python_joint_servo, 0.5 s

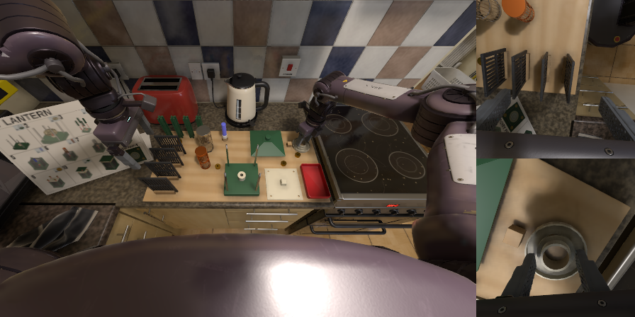R joints 93 34 -118 62 -67 14 -90, 592 -302 48, 0 0 -100, 50 -86 0, 49. L joints 144 59 -128 124 -84 26 57, 393 270 268, 0 0 -100, -100 0 0, 110. Torso joints 841. Base. Head 0 57. Camera 126 0 628, 54 0 -84, 0 -100 0
right.servo_j([1.620, 0.593, -2.066, 1.083, -1.168, 0.249, -1.566])
right.gripper.move(0.049)
left.servo_j([2.513, 1.028, -2.241, 2.157, -1.474, 0.459, 0.990])
left.gripper.move(0.110)
torso.move(0.841)
base.move(0.000, 0.000, 0.000)
head.move(0.001, 0.999)

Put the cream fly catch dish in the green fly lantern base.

right.servo_j([1.595, 0.585, -2.069, 1.068, -1.146, 0.243, -1.567])
head.move(0.004, 0.998)
